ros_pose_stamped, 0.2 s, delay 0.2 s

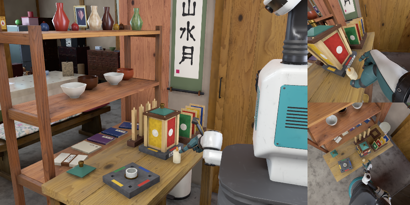R 332 -399 87, 74 -19 -64, -24 -97 0, 48, tips 15 3 124, 15 90 125, 6 43 74, -10 40 66, -21 39 59. Base. Camera 134 771 640, 28 -92 -27, -96 -30 1
pose: {position: {x: 0.3322, y: -0.3986, z: 0.0871}, orientation: {x: 0.899, y: -0.111, z: 0.421, w: 0.053}}
gripper: {position: 0.0484}
thumb: {thumb_x: 0.0150, thumb_y: 0.0033, thumb_z: 0.1241}
index: {index_x: 0.0154, index_y: 0.0901, index_z: 0.1253}
middle: {middle_x: 0.0061, middle_y: 0.0433, middle_z: 0.0741}
ring: {ring_x: -0.0098, ring_y: 0.0403, ring_z: 0.0661}
little: {little_x: -0.0211, little_y: 0.0394, little_z: 0.0592}
base: {forward: 0.0000, left: 0.0000, turn_left: 0.000}

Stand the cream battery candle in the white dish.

pose: {position: {x: 0.3477, y: -0.4024, z: 0.0748}, orientation: {x: 0.899, y: -0.111, z: 0.421, w: 0.053}}
gripper: {position: 0.0396}
thumb: {thumb_x: 0.0150, thumb_y: 0.0093, thumb_z: 0.1240}
index: {index_x: 0.0154, index_y: 0.0841, index_z: 0.1253}
middle: {middle_x: 0.0061, middle_y: 0.0433, middle_z: 0.0742}
ring: {ring_x: -0.0099, ring_y: 0.0404, ring_z: 0.0655}
little: {little_x: -0.0208, little_y: 0.0395, little_z: 0.0592}
base: {forward: 0.0000, left: 0.0001, turn_left: 0.000}
